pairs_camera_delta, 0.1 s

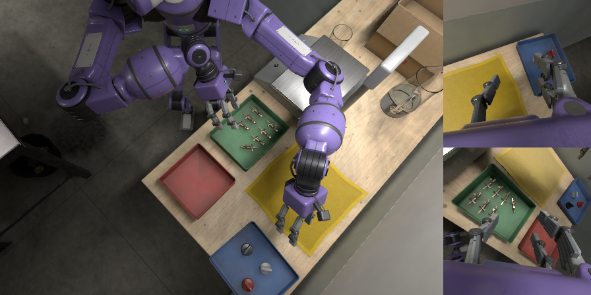R 30 -109 909, 40 60 69, -32 80 -51, 80. L 230 238 833, 3 79 61, -83 36 -43, 80. Camera 1029, 1 -28 -96

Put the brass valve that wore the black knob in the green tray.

done
